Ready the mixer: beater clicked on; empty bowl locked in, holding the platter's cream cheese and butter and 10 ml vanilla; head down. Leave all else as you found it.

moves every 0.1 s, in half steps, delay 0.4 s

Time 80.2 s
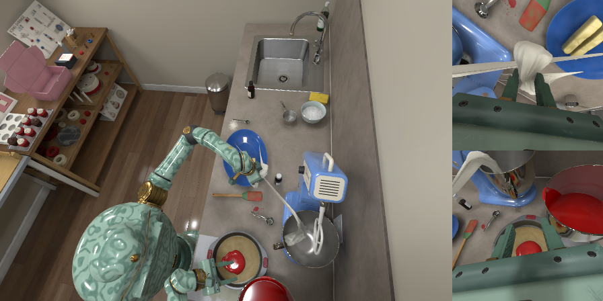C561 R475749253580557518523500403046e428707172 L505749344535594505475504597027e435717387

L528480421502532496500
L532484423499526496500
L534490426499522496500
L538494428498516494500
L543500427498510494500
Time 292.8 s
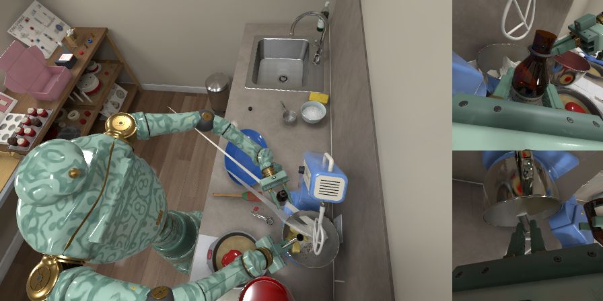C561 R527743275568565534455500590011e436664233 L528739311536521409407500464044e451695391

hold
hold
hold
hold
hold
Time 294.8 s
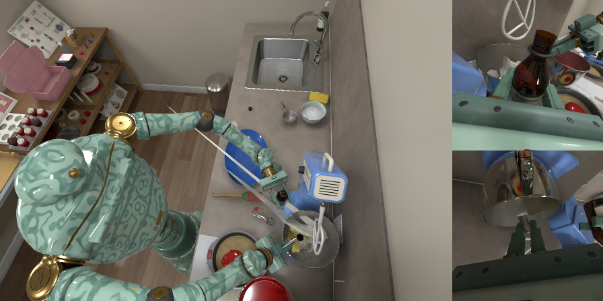C561 R527743275568565534455500590011e436664233 L528739311536521409407500464044e451695391

hold
hold
hold
hold
hold
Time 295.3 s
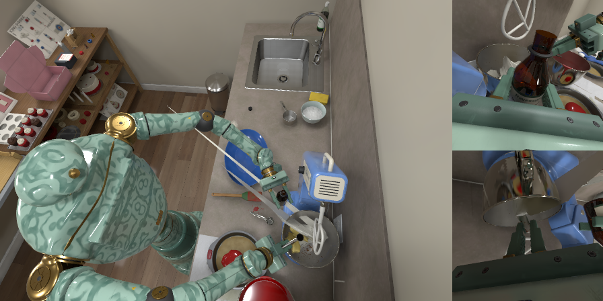C561 R527743275568565534455500590011e436664233 L528739311536521409407500464044e451695391

hold
hold
hold
hold
hold
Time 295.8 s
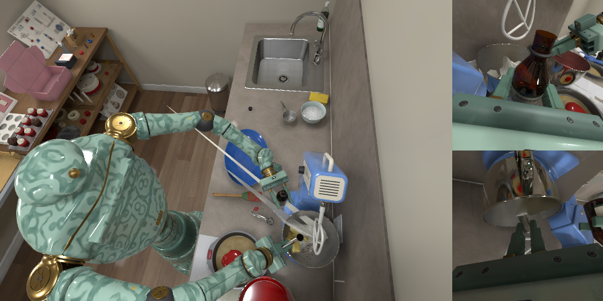C561 R527743275568565534455500590011e436664233 L528739311536521409407500464044e451695391

hold
hold
hold
hold
hold
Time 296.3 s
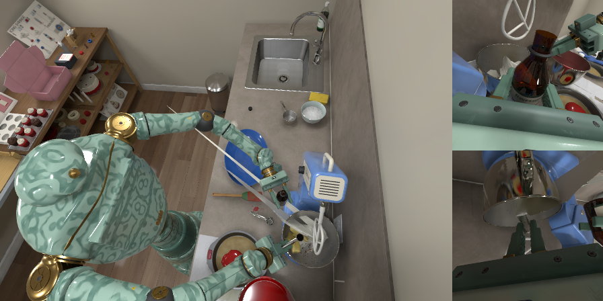C561 R527743275568565534455500590011e436664233 L528739311536521409407500464044e451695391

hold
hold
hold
hold
hold
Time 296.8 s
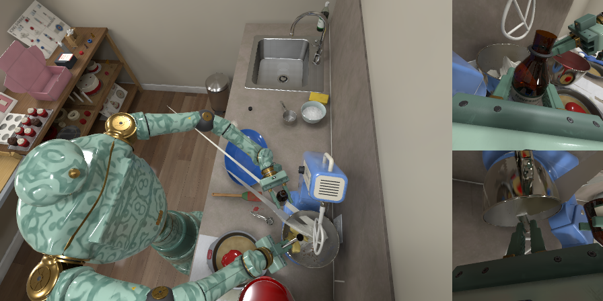C561 R527743275568565534455500590011e436664233 L528739311536521409407500464044e451695391

hold
hold
hold
hold
hold
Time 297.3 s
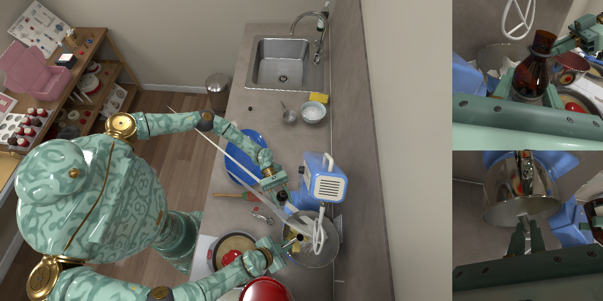C561 R527743275568565534455500590011e436664233 L528739311536521409407500464044e451695391

hold
hold
hold
hold
hold
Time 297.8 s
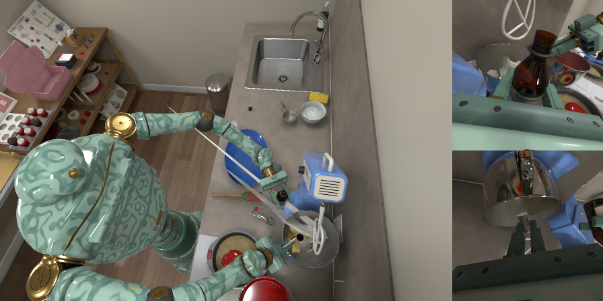C561 R527743275568565534455500590011e436664233 L528739311536521409407500464044e451695391

hold
hold
hold
hold
hold
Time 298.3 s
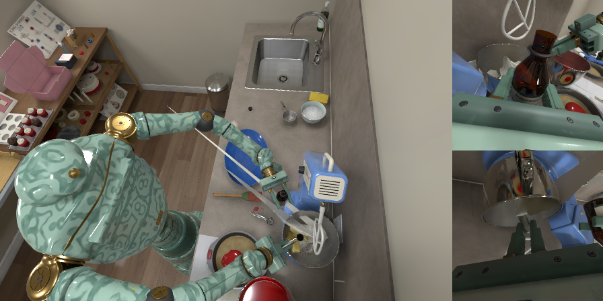C561 R527743275568565534455500590011e436664233 L528739311536521409407500464044e451695391

hold
hold
hold
hold
hold
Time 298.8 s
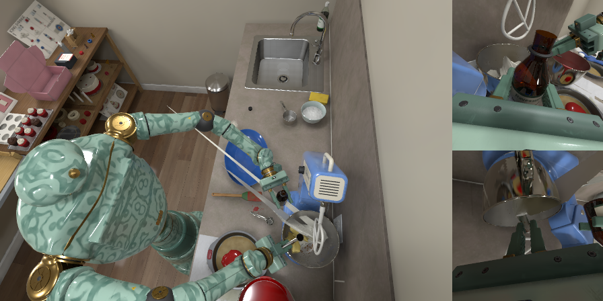C561 R527743275568565534455500590011e436664233 L528739311536521409407500464044e451695391

hold
hold
hold
hold
hold
